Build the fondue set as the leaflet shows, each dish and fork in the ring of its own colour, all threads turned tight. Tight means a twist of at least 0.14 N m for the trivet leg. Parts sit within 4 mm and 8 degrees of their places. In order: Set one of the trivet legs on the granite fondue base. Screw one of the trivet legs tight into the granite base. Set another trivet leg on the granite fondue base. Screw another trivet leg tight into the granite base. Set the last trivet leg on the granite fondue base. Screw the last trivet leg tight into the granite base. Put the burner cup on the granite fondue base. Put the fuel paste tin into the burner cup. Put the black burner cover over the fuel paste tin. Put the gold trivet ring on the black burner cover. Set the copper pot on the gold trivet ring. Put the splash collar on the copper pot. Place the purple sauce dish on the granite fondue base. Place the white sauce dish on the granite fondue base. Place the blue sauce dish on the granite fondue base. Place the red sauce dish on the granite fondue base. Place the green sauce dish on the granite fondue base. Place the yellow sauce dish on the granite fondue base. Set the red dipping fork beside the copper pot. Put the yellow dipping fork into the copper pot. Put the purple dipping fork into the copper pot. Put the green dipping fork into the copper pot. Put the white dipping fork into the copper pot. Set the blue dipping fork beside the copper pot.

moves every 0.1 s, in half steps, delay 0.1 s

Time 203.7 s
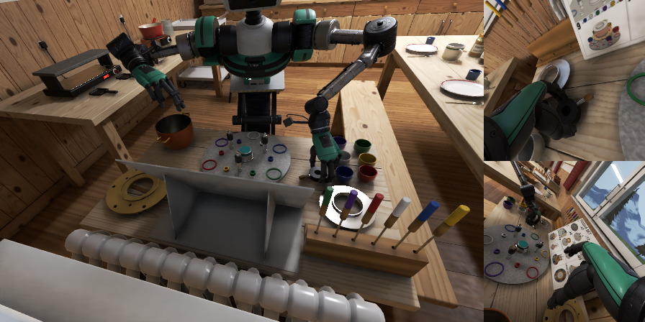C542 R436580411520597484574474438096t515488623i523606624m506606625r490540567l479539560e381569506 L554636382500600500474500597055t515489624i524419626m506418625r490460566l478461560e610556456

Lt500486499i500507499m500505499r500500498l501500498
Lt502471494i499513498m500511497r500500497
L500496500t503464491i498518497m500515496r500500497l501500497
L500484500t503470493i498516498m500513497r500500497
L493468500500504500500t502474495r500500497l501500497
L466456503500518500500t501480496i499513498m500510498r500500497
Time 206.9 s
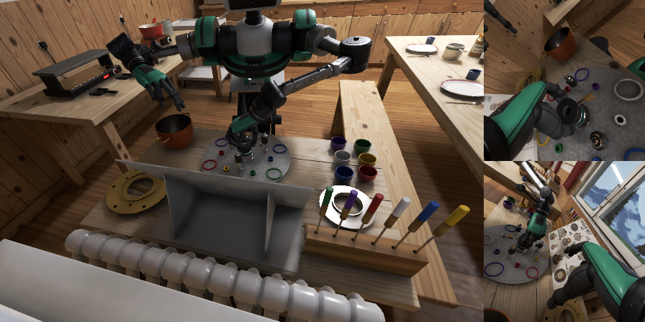C542 R436580411520597484574474438096t515488623i523606624m506606625r490540567l479539560e381569506 L492620408500600500597500477052t515487624i524420625m506420625r490457556l478458551e585563442

L501500503496502502500m501505499
L502502504491504503500
L503506507486504503500
L503506507483502503500
L503506507486502503500t501487498
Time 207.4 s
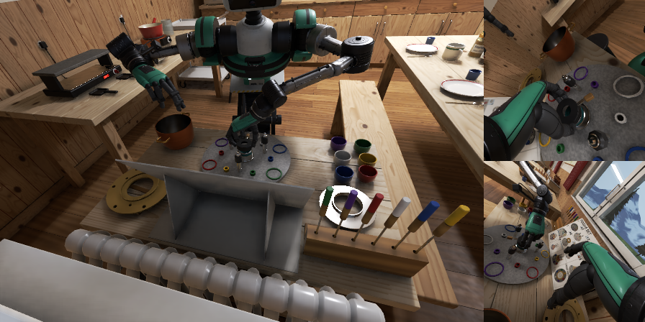C542 R436580411520597484574474438096t515488623i523606624m506606625r490540567l479539560e381569506 L492621408498600491597500475052t515487624i524420625m506420625r490457556l478458551e588563443

L502504504491502503500
L502506501
L500508500t501487499
L498508496m500505499e495496497
L497504493
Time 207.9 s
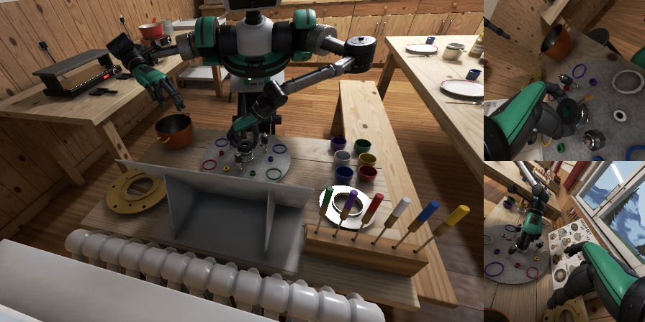C542 R436580411520597483574474438096t515488623i523606624m506606625r490540567l479539560e381570506 L492623408496599487597500474052t515487624i524420625m506421625r490457556l478458551e589564444

L498502492508500498500
L497504493518500495500
L498506496519500494500
L498508499516500494500
L500510500
